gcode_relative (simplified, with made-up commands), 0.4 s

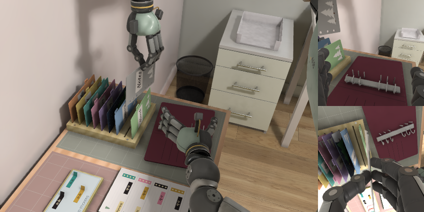R 540 -168 233, -11 14 -98, -96 24 14, 0, tips 0 -7 144, 23 7 146, 0 7 146, -23 7 146. L 387 -97 110, 26 -95 -15, -96 -25 -8, 126, tips 0 76 145, 23 -74 147, 0 -74 147, -23 -74 147. Base. Camera 352 633 747, 13 -76 -63, -98 -21 6

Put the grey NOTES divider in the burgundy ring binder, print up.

T1 G91 G1 X-31.7 Y-15.5 Z-2.1 A7.7 B8.7 C-10.3 S0.0
T2 G91 G1 X0.1 Y-0.3 Z-0.1
